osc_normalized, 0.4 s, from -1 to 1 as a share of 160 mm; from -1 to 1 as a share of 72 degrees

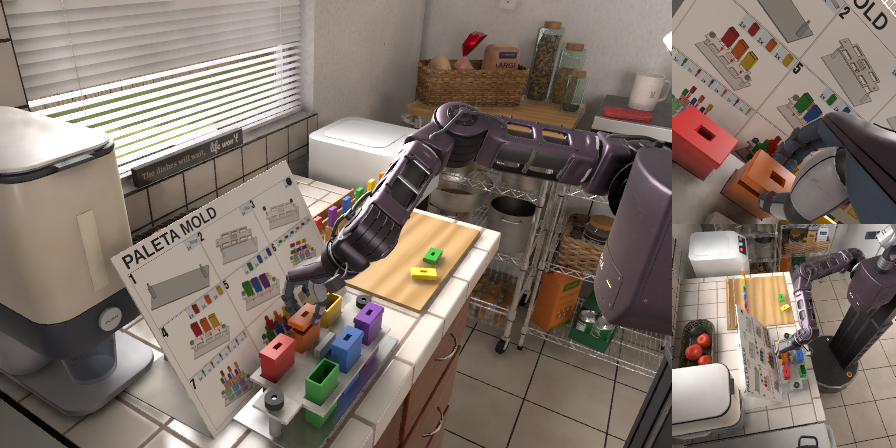R 561 104 119, 2 2 -100, 96 -29 1, 24, tips 14 20 104, 21 57 105, 6 57 105, -8 36 47, -18 35 43. Base. Camera 353 724 643, 22 -85 -48, -96 -27 3

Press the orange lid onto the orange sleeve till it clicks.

[0.000, -0.007, -0.083, 0.000, 0.000, 0.000, 0.77, 0.000, 0.000, 0.000, 0.000, 0.000, 0.000, 0.000, 0.000, 0.000, 0.000, 0.000, 0.000, 0.000, 0.000, 0.000, 0.000, 0.000, 0.000]
